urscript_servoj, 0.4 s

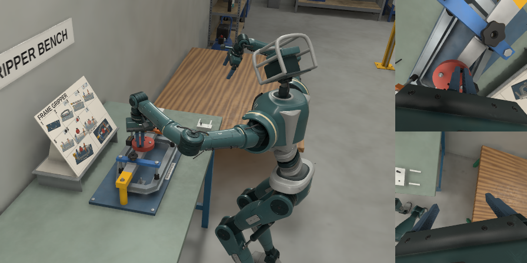R joints 129 66 -103 105 -86 91 -4, 477 -340 254, 40 -4 -92, 61 -73 30, 110. L joints 108 64 -95 79 -85 103 148, 480 445 166, -1 1 -100, 73 68 0, 8. Torso joints 335. Base. Camera -434 1545 1086, 43 -74 -51, -85 -52 5
servoj([2.2477, 1.1466, -1.7992, 1.8323, -1.4946, 1.5804, -0.0733]) # right
rq_move(0) # right
servoj([1.8922, 1.1234, -1.6647, 1.3825, -1.4768, 1.8007, 2.5861]) # left
rq_move(237) # left
set_torso([0.335])
set_base([0.000, 0.000, 0.0000])

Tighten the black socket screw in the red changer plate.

servoj([1.8562, 1.1265, -1.6166, 1.3850, -1.4937, 1.8121, 1.7097]) # left
rq_move(255) # left
set_base([0.000, 0.000, -0.0001])
